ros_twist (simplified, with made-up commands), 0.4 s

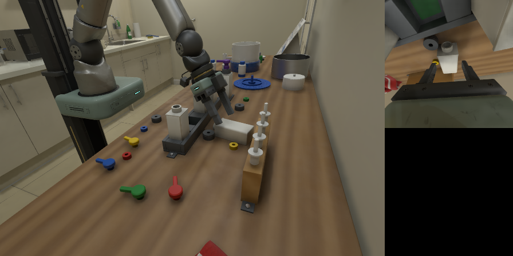R 598 -78 67, 49 -12 -87, 25 97 0, 64. Base. Camera 727 -603 330, -36 80 -49, 93 37 -7

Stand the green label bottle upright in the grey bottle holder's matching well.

twist: {linear: {x: -0.001, y: -0.006, z: -0.072}, angular: {x: 0.00, y: 0.00, z: 0.00}}
gripper: {position: 0.064}
cmd_vel: {linear: {x: 0.000, y: 0.000}, angular: {z: 0.000}}
